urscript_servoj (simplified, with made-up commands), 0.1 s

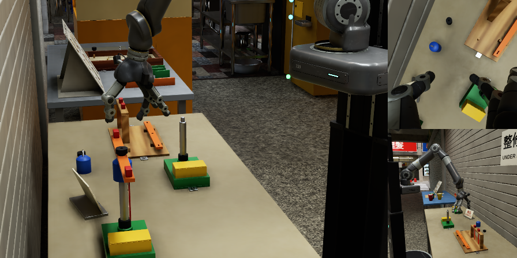R joints 30 45 -23 106 33 25 89, 457 -446 182, 14 -19 -97, -99 -9 -13, 82, tips 0 -53 176, 30 125 157, 0 51 178, -30 125 157. Torso joints 883. Base. Camera 1268 1161 714, -52 -80 -31, -84 55 -1
servoj([0.5194, 0.7920, -0.3927, 1.8433, 0.5787, 0.4410, 1.5579])
rq_move(118)
set_thumb([0.000, -0.053, 0.176])
set_index([0.030, 0.125, 0.157])
set_middle([0.000, 0.051, 0.178])
set_ring([-0.030, 0.125, 0.157])
set_torso([0.883])
set_base([0.000, 0.000, 0.0000])

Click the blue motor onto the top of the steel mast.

servoj([0.5787, 0.8610, -0.3020, 1.7477, 0.5691, 0.3395, 1.4219])
set_thumb([0.000, -0.054, 0.176])
set_ring([-0.030, 0.124, 0.158])
set_base([0.000, 0.000, -0.0005])
